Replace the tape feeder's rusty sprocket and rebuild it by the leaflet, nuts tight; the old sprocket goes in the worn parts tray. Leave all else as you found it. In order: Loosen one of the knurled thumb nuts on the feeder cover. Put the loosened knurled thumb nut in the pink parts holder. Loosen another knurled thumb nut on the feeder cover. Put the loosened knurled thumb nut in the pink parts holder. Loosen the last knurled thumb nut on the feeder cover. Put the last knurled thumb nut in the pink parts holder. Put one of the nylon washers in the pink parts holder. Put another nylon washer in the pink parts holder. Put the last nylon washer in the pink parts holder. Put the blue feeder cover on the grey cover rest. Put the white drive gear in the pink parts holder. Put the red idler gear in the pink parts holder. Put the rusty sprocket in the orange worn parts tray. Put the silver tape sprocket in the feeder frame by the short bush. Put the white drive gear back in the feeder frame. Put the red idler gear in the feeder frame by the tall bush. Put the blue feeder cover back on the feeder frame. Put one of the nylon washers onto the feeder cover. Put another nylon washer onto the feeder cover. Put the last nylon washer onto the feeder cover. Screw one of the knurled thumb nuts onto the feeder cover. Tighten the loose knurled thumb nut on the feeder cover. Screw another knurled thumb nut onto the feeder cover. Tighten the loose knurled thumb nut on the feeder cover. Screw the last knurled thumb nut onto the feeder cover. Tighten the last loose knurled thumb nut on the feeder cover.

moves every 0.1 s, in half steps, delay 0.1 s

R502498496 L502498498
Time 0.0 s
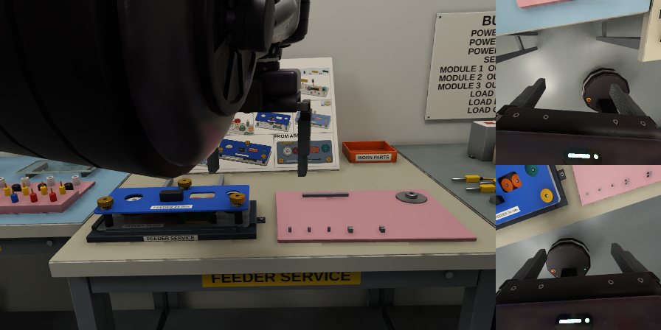C518 R503538366500600500597500475110e489494278 L372537380500600500597500475110e329440327

B500498502
B502492509
R502500498 B504485518
B505477527
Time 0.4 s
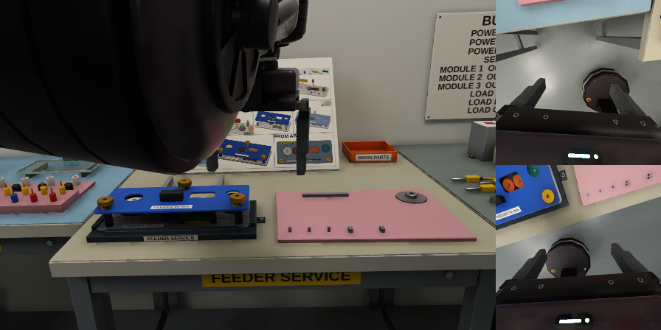C518 R502538367500600500597500477110e489494279 L371538379500600500597500477110e329440326

B507470535
B509463543
B511457550
B512451557
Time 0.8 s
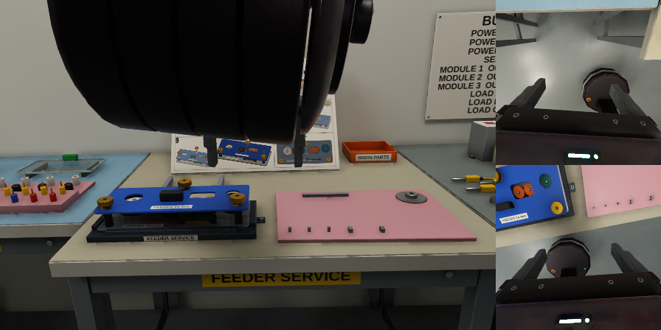C518 R502538375500600500599500488110e498494285 L370537372500600500599500488110e334440315

B514446563
B516442568
B517439572
L502498499 B518437575
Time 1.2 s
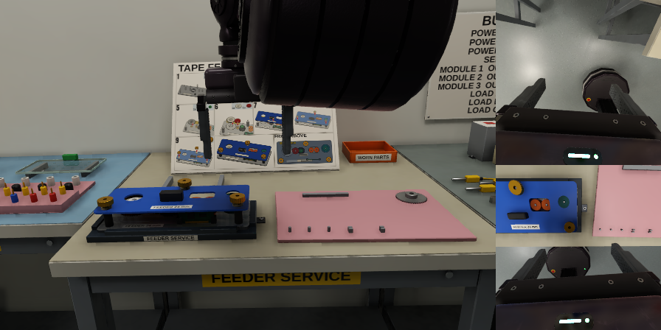C518 R499538388500600500600500508110e513494299 L371537359500600500600500508110e346440297

B519434578
B519433580
B519433580
B519433579
